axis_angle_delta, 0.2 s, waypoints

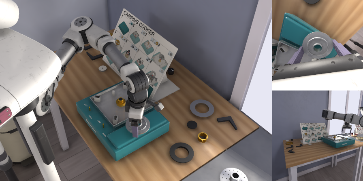R 469 -286 127, 0 -1 -100, -92 -39 0, 95. Base. Camera -202 -727 1089, 60 40 -70, 55 -83 -1

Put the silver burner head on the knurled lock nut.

position: 5.3 8.4 0.6; rotation: 0.44 0.88 0.16 0.6; gripper: 8.5
base: 0.1 0.0 0.0
